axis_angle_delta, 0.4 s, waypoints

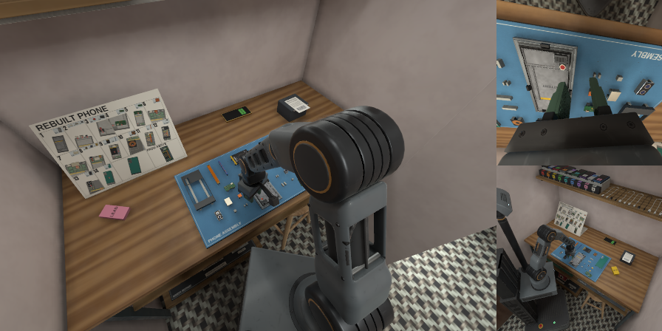R 363 222 64, 1 0 -100, -86 51 -1, 34. Base. Head 10 53. Camera 13 179 696, 60 10 -80, 17 -99 0

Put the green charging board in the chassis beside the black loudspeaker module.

position: 1.4 5.3 0.6; rotation: 0.00 0.00 1.00 33.9
base: 0.0 0.0 0.0
